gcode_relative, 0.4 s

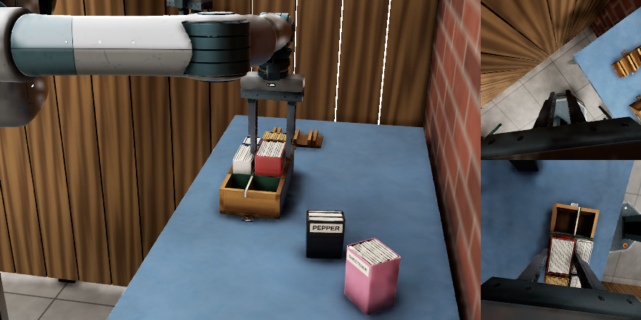R 616 -45 103, 0 0 -100, -96 28 0, 66. L 450 451 208, 0 0 -100, 72 -69 0, 26. Base. Camera 444 -1302 627, 8 91 -40, 100 -8 0

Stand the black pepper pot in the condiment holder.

T1 G91 G1 X16.6 Y-66.0 Z32.8 A-0.1 B-0.1 C-18.1 S65.6
